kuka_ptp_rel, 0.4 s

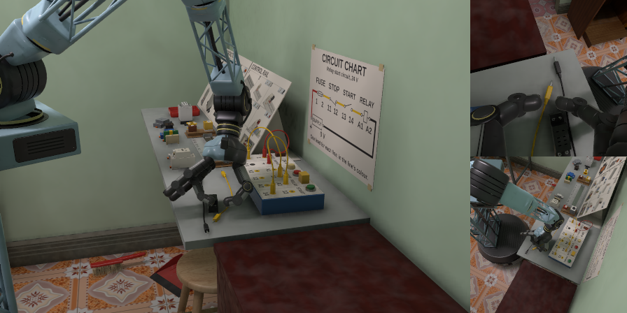R joints 55 50 37 121 -68 64 -103, 433 -320 36, -43 -34 -84, -71 70 8, 20, tips 0 -23 158, 30 125 157, 0 20 160, -30 123 159. Torso joints 567. Camera -226 -1225 565, 58 74 -34, 79 -62 0

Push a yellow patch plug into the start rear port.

PTP_REL {A1 -0.36, A2 0.53, A3 -0.35, A4 -0.10, A5 -0.37, A6 -0.21, A7 0.49}
GRIP(20.3)
